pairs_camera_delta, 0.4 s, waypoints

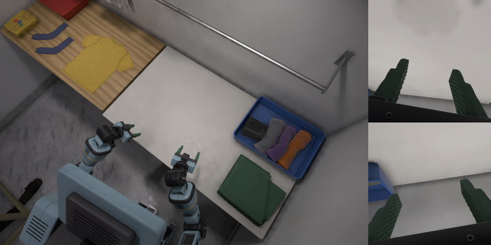R 28 149 1072, 32 -45 84, -92 -35 16, 81. L -280 45 1205, 49 -6 87, -62 -73 30, 56. Base. Camera 1267, -5 -35 -94

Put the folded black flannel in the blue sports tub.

R: position x=+2 y=-2 z=+3 rotation rx=-0.2 ry=-0.1 rz=+0.0 | L: position x=+2 y=-2 z=+3 rotation rx=-0.2 ry=-0.1 rz=+0.1 | base forward=+3 left=+0 turn_left=+0.0
